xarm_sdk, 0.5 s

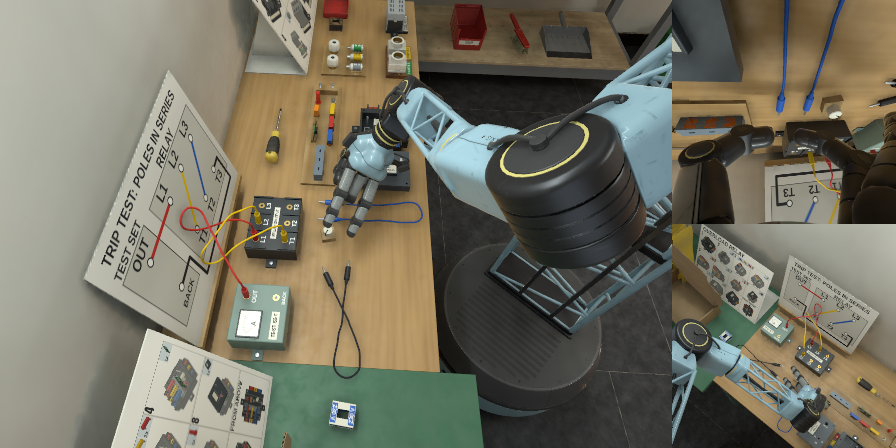R 408 -507 64, 46 -31 -84, 70 70 13, 23, tips 0 -24 158, 30 124 156, 0 22 160, -30 125 157. Camera 845 -87 872, -38 -37 -85, -70 71 1
arm.set_servo_cartesian([408.2, -507.3, 64.2, 171.3, 32.3, 130.1])
arm.set_gripper_position(126)
arm.move_thumb(0.0, -23.8, 157.6)
arm.move_index(30.3, 124.4, 156.5)
arm.move_middle(0.0, 22.0, 160.1)
arm.move_ring(-30.3, 125.0, 156.7)

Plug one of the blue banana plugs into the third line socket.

arm.set_servo_cartesian([409.1, -508.0, 39.5, 171.2, 32.2, 130.0])
arm.set_gripper_position(127)
arm.move_thumb(0.0, -23.7, 157.7)
arm.move_middle(0.0, 22.2, 159.9)
arm.move_ring(-30.3, 125.3, 157.0)
